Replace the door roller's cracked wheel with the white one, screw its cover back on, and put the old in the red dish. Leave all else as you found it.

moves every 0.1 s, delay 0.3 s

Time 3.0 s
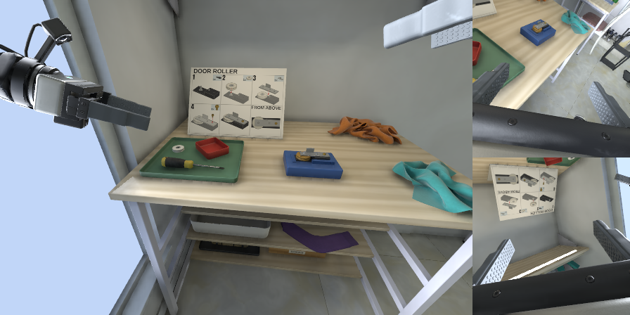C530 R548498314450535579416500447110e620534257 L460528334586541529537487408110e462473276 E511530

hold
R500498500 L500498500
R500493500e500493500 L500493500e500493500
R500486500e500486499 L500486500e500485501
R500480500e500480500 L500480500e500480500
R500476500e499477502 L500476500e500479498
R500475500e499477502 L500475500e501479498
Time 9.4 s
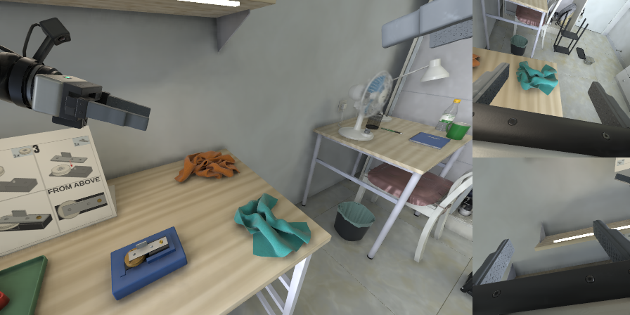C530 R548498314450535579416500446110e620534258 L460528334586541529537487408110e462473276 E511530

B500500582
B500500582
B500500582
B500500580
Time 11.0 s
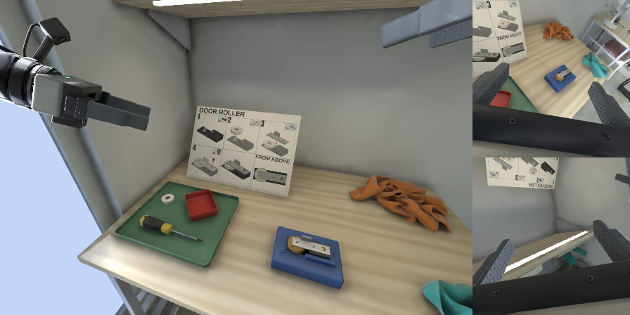C529 R548498314450535579416500447110e620534258 L460528334586541529537487408110e462473276 E511530

R501500499
L501500500
hold
hold
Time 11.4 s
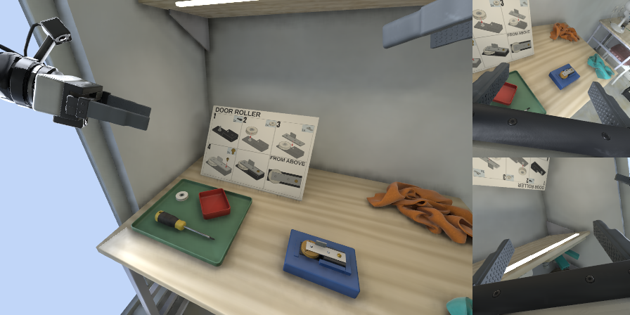C530 R548498314450535579416500446110e620534257 L460528334586541529537487408110e462473276 E511530

hold
E493502
E472506
E445512
E427517
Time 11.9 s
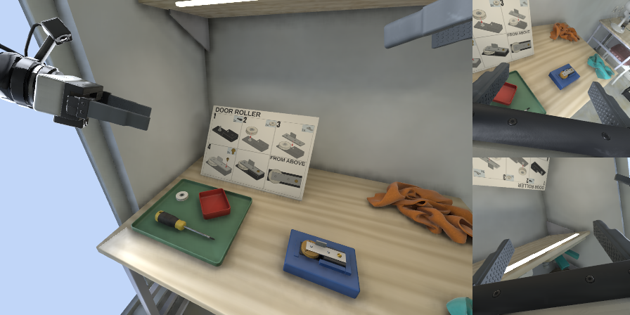C530 R548498314449535579416500446110e620534258 L459527334586541530538487408110e461473276 E510530

E430516
E453511
hold
hold
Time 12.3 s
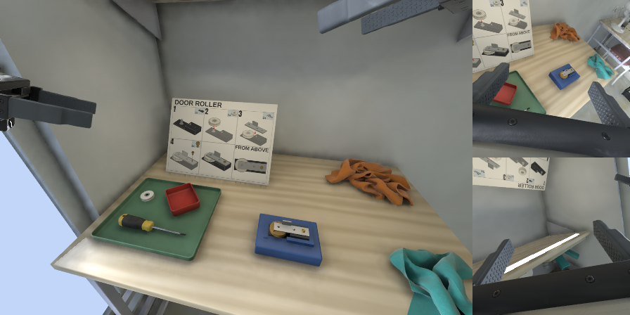C532 R528497323433535566430500429110e611533284 L437526323578541548557487419110e452472267 E498533

hold
hold
hold
hold
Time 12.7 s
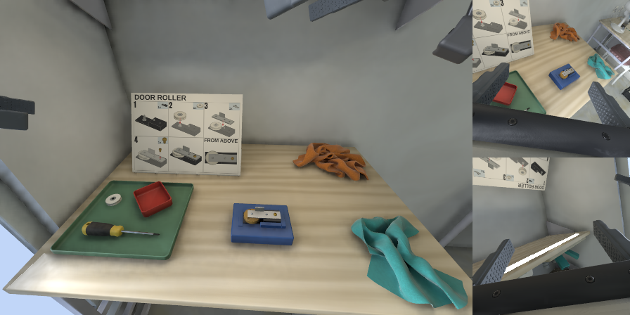C534 R516496326426535557439500421110e603532297 L426526315571541557566487426110e448471261 E491534

hold
L497503498498499500500
L491510493492496500500
L484520486485492499500e499506510
L477527479479489499500e498510515
L472532470472485499500e497513518
L468535460467481498500e497516521
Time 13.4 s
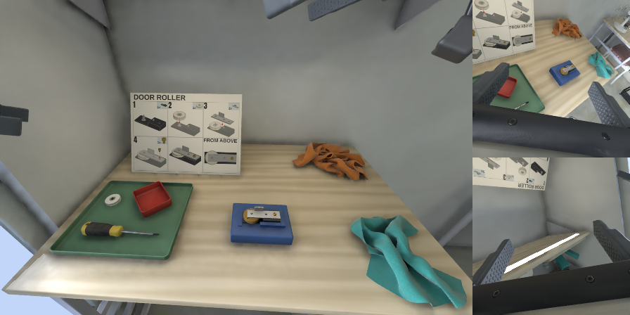C534 R516497326426535557439500421110e603532297 L422530311568547556571478433110e447473263 E491534

L468533452463477498500e497519523
L470529444461474499500e497521523
L474523439460472499500e498523524
L479515437460470500500e498526523
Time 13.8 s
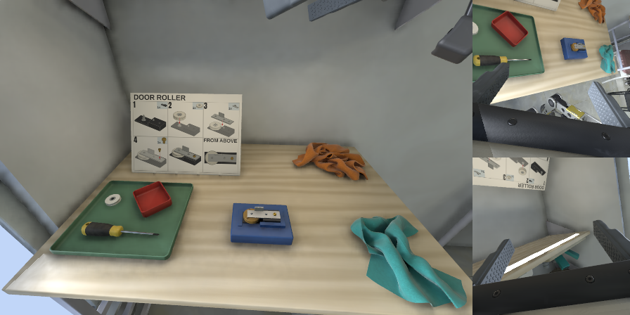C534 R516497326426535557439500421110e603532297 L411543297557567548582455465110e446477269 E491534

L485507438461469501500e499526522
L492499442464469503500e500526520
L497494449468471504500e501525517
L501491458473474504500e500523514
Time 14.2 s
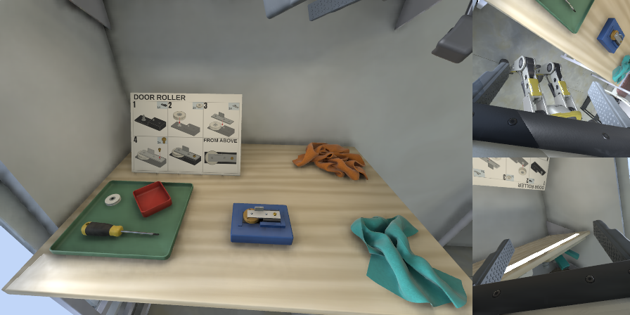C534 R516496326426535557439500421110e603532297 L400551268541589519580454539110e444489281 E491534

L504490467478479503500e500519511
L504491476483484503500
L503494484488489502500
L502497492494495501500
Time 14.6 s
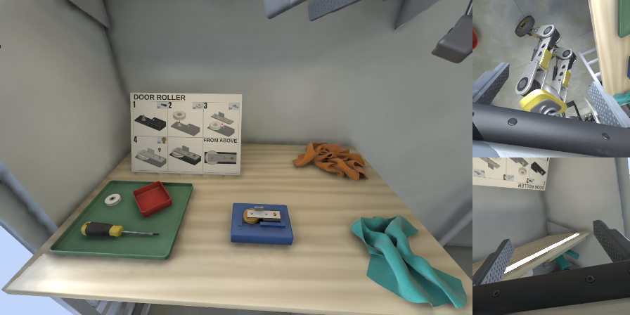C534 R516496326426535557439500421110e603532297 L400548250534594499560480578110e444497286 E491534

hold
L500500500500500500500
hold
hold
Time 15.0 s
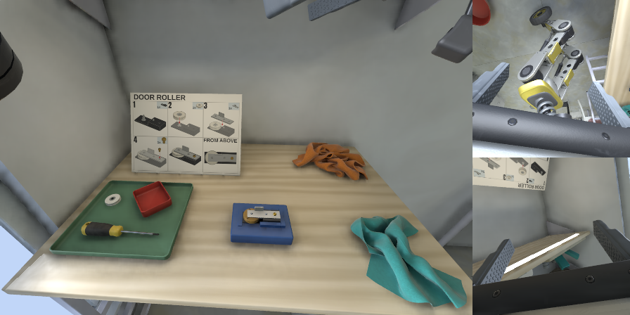C534 R516496326426535557439500421110e603532297 L401546245532594490549493587110e445501288 E491534

hold
L499500498499499500500
L498499494498497500500e494505503
L496498490496495501500e489508504
L494498486494494502500e486510504
L493497482493492502500e482511504
L492495478491490502500e477514504
